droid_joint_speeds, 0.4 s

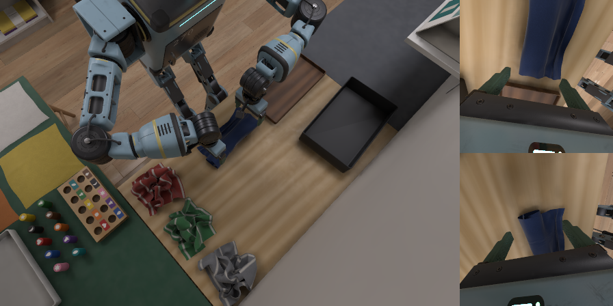R joints 104 54 -89 117 -100 86 -28, 440 -241 81, 1 0 -100, -100 -4 -1, 100. L joints 105 9 -91 96 81 -88 -1, 428 -32 80, -1 -1 -100, -100 -4 1, 100. Torso joints 425. Base. Camera 721 -421 1004, -23 23 -94, 70 71 0

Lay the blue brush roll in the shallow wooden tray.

[-0.01, 0.00, 0.00, -0.01, 0.00, 0.00, -0.01, 0.23, 0.00, 0.00, 0.00, -0.01, 0.00, 0.00, -0.02, 0.22, 0.000, 0.000, 0.000, 0.000]
